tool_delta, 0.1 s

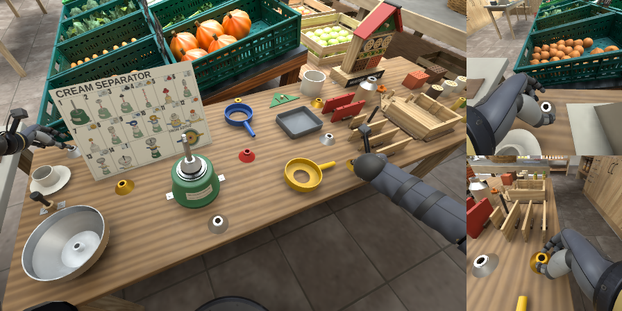R 436 597 465, -6 82 57, 99 0 11, 11, tips 15 27 124, 16 63 125, 7 44 68, -10 40 60, -21 40 54. L -593 557 527, 43 82 38, 66 -1 -75, 35, tips 15 -12 124, 15 -81 125, 6 -44 74, -10 -40 66, -22 -39 60. Base. Head 6 50. Camera 1405, 0 77 64, 100 0 0

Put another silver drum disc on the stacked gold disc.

R503500496500500500489t501510497i501490497m500500498r500501497l500500499 L500500500t500500500i500500500m500501500r500500500l500500500 B500500500 E500500
